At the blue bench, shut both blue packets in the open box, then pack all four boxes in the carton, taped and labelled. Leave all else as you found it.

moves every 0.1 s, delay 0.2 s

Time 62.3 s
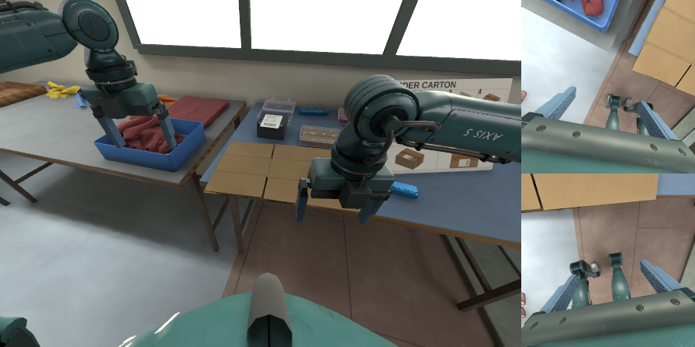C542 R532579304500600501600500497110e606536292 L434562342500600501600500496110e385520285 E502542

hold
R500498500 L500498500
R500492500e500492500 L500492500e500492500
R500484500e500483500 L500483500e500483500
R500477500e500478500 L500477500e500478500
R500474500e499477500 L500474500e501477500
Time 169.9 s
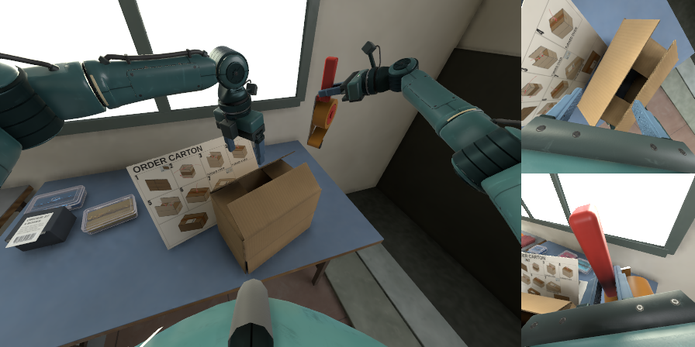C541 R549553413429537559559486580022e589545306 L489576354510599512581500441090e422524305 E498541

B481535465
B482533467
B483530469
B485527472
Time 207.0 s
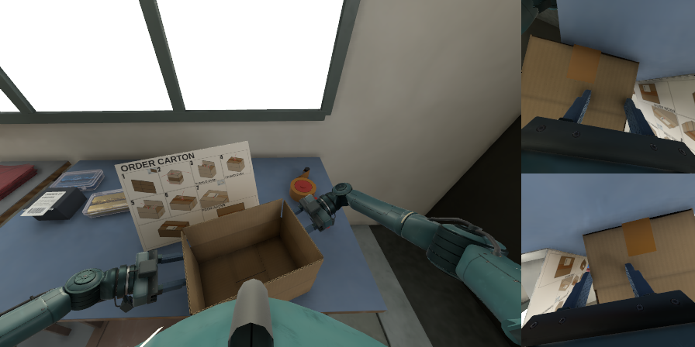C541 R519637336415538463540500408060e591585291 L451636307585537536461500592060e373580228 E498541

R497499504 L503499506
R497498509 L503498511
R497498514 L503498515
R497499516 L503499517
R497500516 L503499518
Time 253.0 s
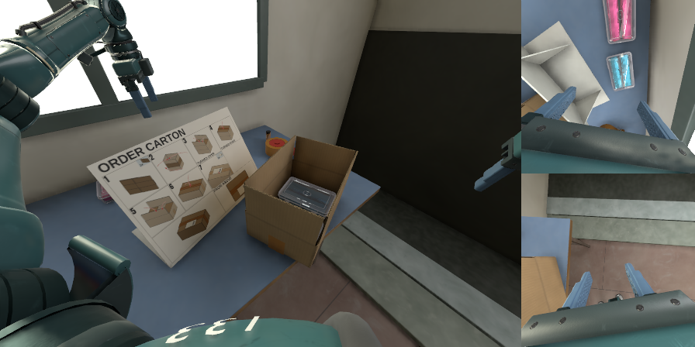C539 R610563312519594528582500443060e628536231 L415552391507599508473494596110e403523316 E523539

L448535491498489502500e483512488
L453539489498490502500
L456543487498491501500
L459546485497492501500
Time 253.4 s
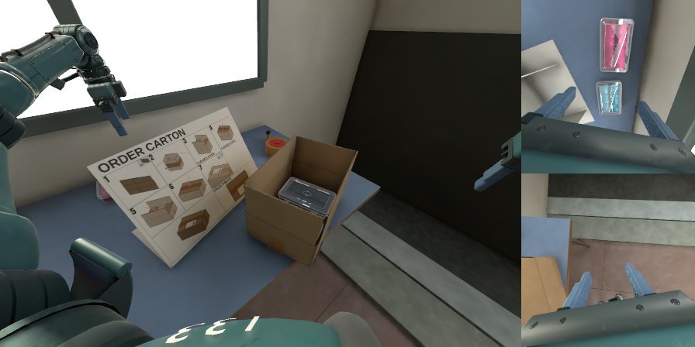C539 R610563312519594528582500443060e628536231 L391567388503600506457496590110e396529312 E523539

L464548483497492502500
L468548483498493502500
L476540486498494501500
L484529490499496500500
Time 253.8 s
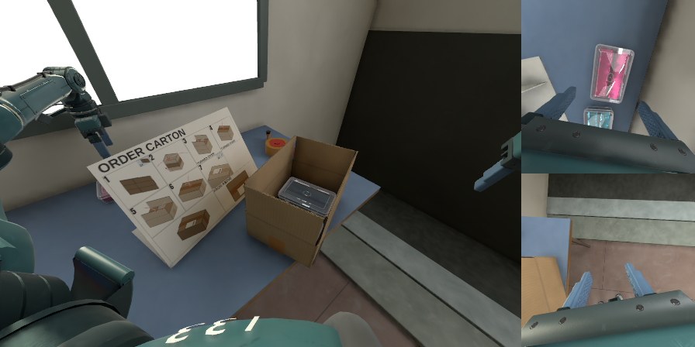C539 R610563312519594528582500443060e628536231 L374588381500600502446499584110e390537308 E523539

L492515495500498500500
hold
hold
hold
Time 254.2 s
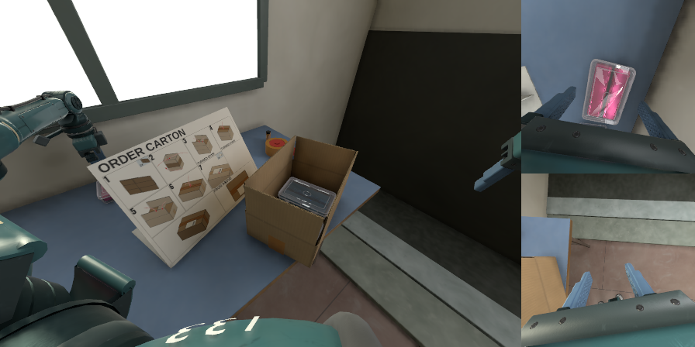C539 R610563312519594528582500443060e628536231 L368599378500600500441500581110e388541305 E523539

L500500500
L502508501503500503500
L505521502508501507500
L506527502510501507500
L504525501507501504500
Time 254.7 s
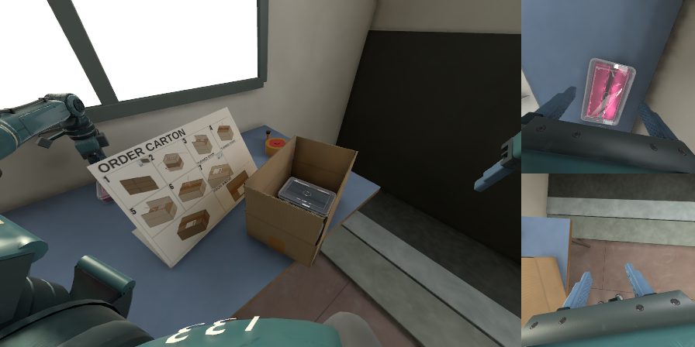C539 R610563312519594528582500443060e628536231 L368601378497600504442495581110e386541304 E523539

L502521501
L500519501501500500500
L498515503
L495508506
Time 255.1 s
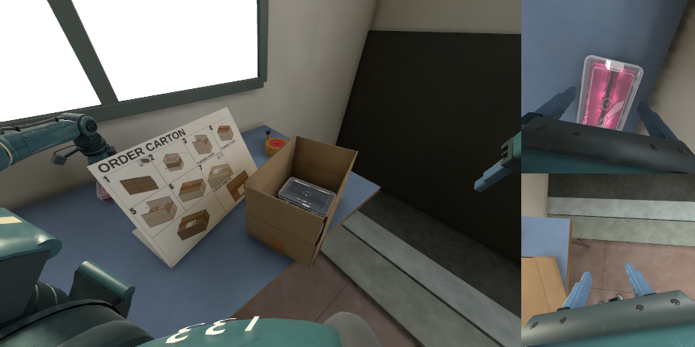C539 R610563312519594528582500443060e628536231 L370612379491599512443485581110e383544298 E523539

L496505506498500499500
L498506503495500497500
L499507501493500495500
L499507501493500495500
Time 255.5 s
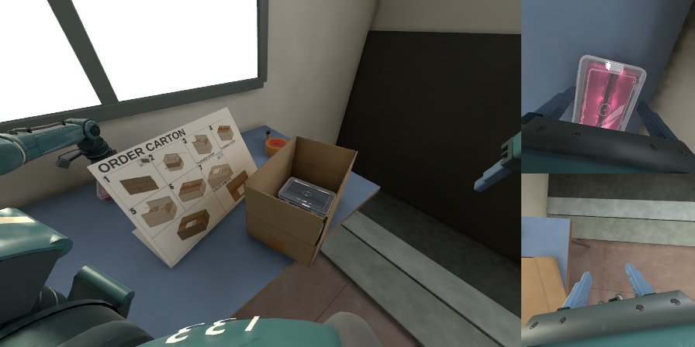C539 R610563312519594528582500443060e628536231 L368615381492599511443486581110e385545302 E523539

L500509500494500496500
L501512499
L501510499e504500505
L500504500500500500500e503498504
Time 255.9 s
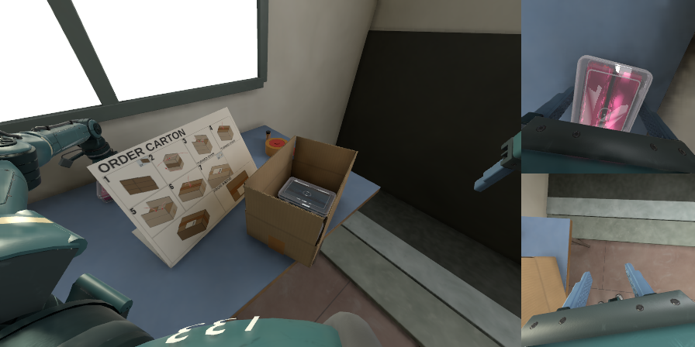C539 R610563312519594528582500443060e628536231 L368620381500600500442500582110e393547311 E523539

Le501501500
hold
hold
hold
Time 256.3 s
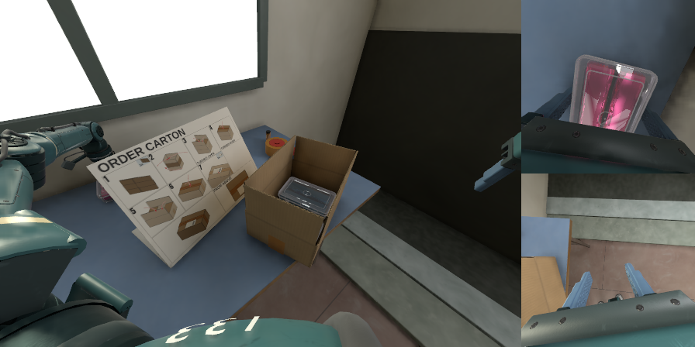C539 R610563312519594528582500443060e628536231 L369621381500600500442500582110e394548312 E523539

L500500500500500500494
hold
hold
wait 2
L500500500500500500494
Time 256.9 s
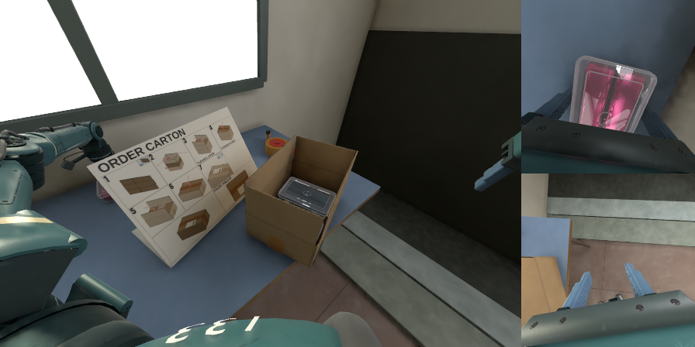C539 R610563312519594528582500443060e628536231 L369621381500600500442500582107e394548312 E523539

hold
L500500500500500500494
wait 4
L500487500
L500474500
L501467500
L503466501
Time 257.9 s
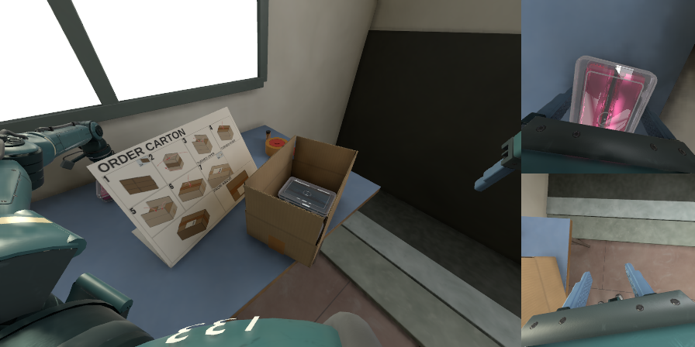C539 R610563312519594528582500443060e628536231 L369619380500600500442500582106e394547311 E523539

L515460506500502499500
L528454511501504499500e500483499
L535450514502505499500e503481501
L535451514502506499500e507483505
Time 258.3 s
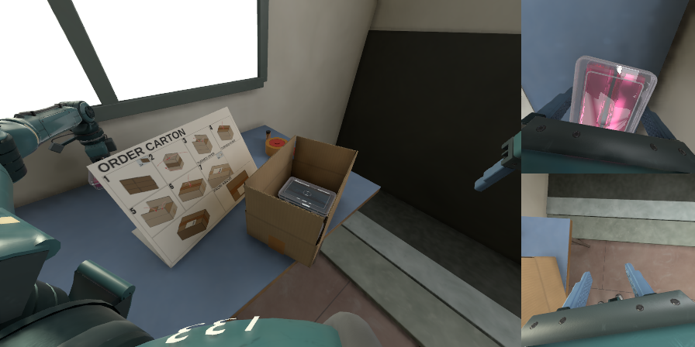C539 R610563312519594528582500443060e628536231 L370606381500600500443500582106e391542309 E523539

L535452513501506499500e512482509
L536452513501506499500
L538452513502507498500
L539454512503507498500
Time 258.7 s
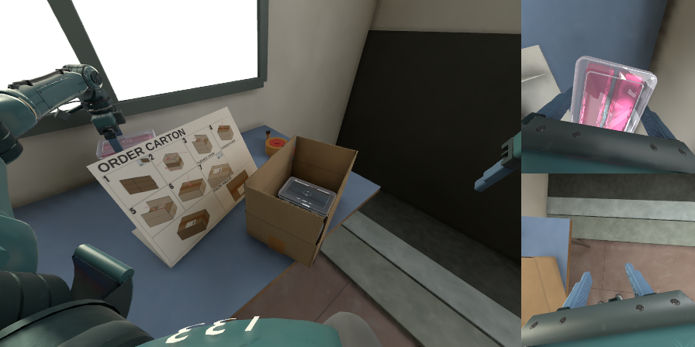C539 R610563312519594528582500443060e628536231 L386582387501600503450498587106e394533311 E523539

L540455512503508499500
L541456511503509499500
L544458510503511499500
L546460508503512499500
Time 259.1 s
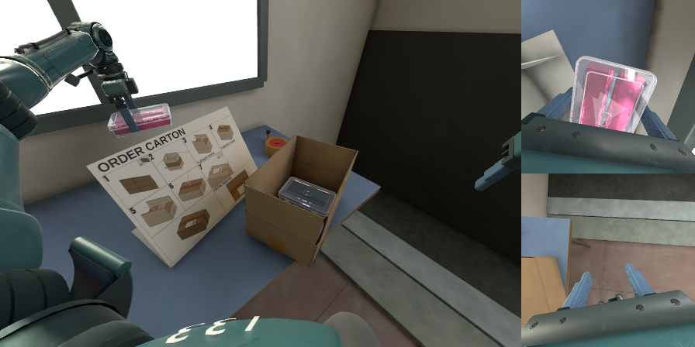C539 R610563312519594528582500443060e628536231 L401564392504600506459496591106e402525316 E523539

L549464505504514499500e522480506
L552468500505516499500e515482502
L554476492505519500500e506489498
L555483485505521500500e499494496
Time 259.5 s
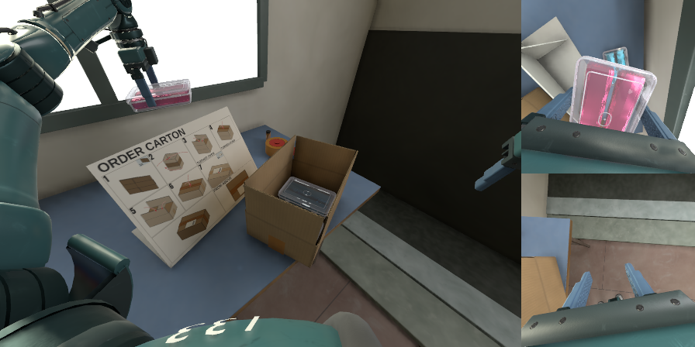C539 R610563312519594528582500443060e628536231 L424544396506599510478491597106e413517320 E523539

L553489477504521501500e494497495
L551494469503521502500e492498494
L549496464502520502500e494497495
L547495462501517502500e500495498
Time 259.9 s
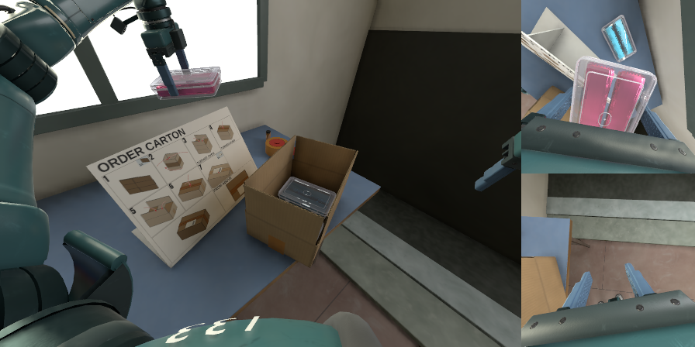C539 R610563312519594528582500443060e628536231 L448536389509598515509484598106e414513319 E523539

L547496461500515503500e507493501
L548498461499513504500e514492503
L548502462497510503500e519491505
L548507463496508503500e522492506
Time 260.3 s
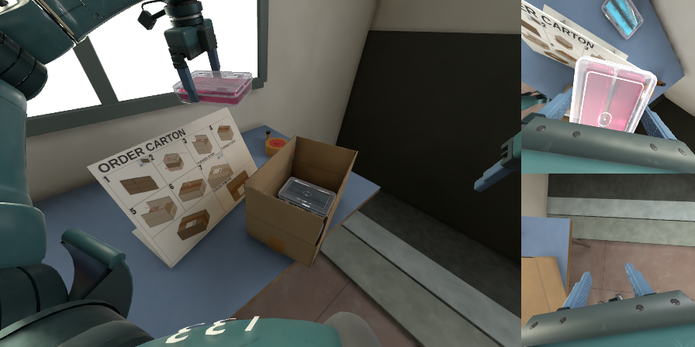C539 R610563312519594528582500443060e628536231 L469534373508598516536482592106e414511318 E523539

L547515464496507503500e524495508
L546522466496506503500e525499509
L543529469495504502500e525501509
L540535471495503501500e525504509
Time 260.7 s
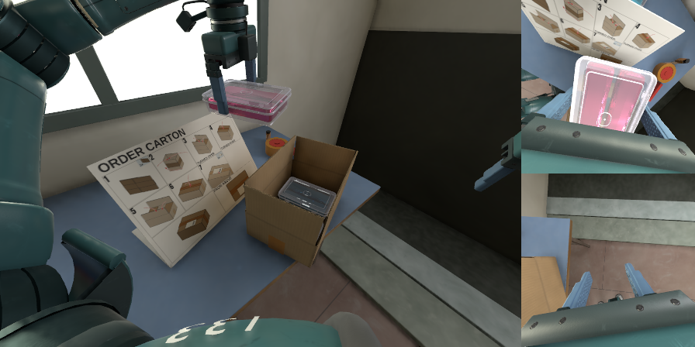C539 R610563312519594528582500443060e628536231 L487536359505599512547488587106e423508321 E523539

L537540473495502501500
L533541475495502501500
L526536481496501501500
L517526487
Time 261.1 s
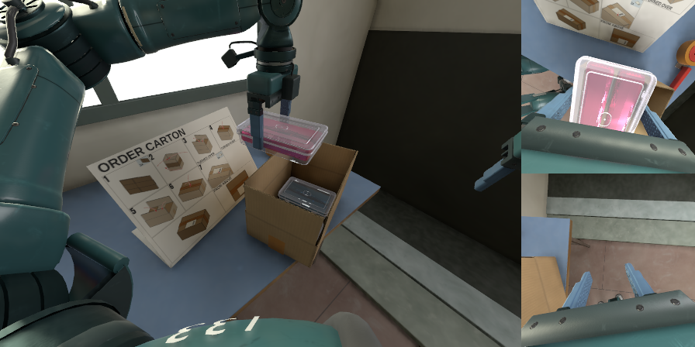C539 R610563312519594528582500443060e628536231 L506550345501600505553495585106e434509325 E523539

L508513494
L502504498
L500500500
L500499500499500500500
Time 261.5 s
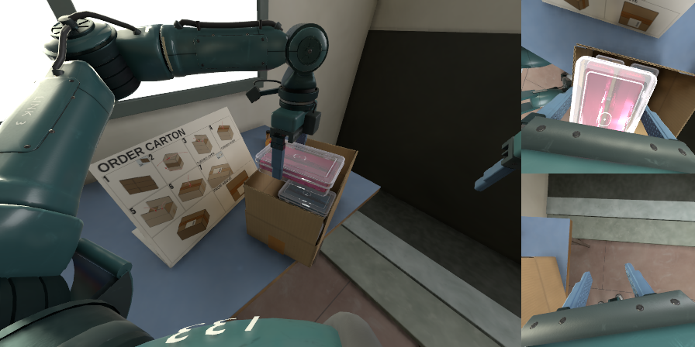C539 R610563312519594528582500443060e628536231 L516564337500600501554500584106e441513328 E523539

hold
hold
L499513499
L499527498
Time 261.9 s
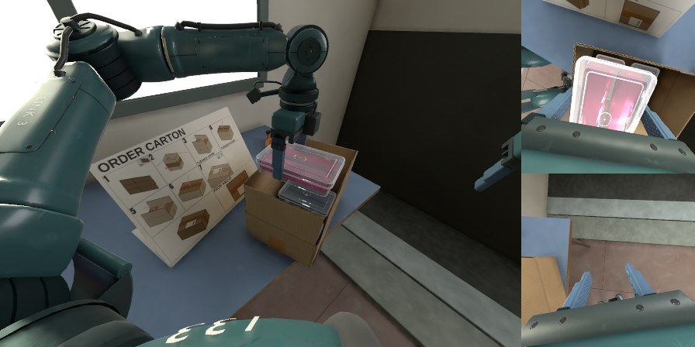C539 R610563312519594528582500443060e628536231 L516565337500600500554500584106e441514328 E523539

L499535499e498512504
L499537499e499512504
L499540499e499515505
L500542500
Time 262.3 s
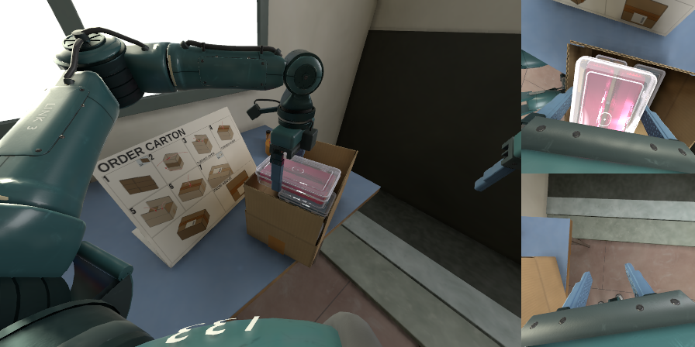C539 R610563312519594528582500443060e628536231 L516575337500600500554500584106e441517329 E523539

L500542500
L500541499
L500536499
L500529499
